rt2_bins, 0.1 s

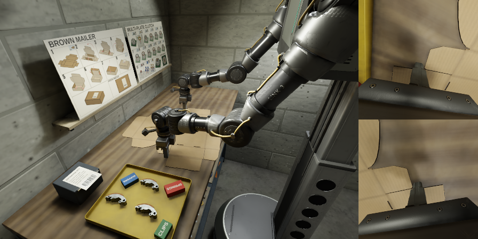R 584 -283 14, 0 0 -100, 11 -99 0, 0. L 534 150 12, 0 0 -100, 11 -99 0, 0. Base. Camera 245 743 604, 30 -80 -52, -94 -33 -3

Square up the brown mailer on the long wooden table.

0 122 127 128 128 128 124 254 128 127 128 128 127 124 255 128 128 128
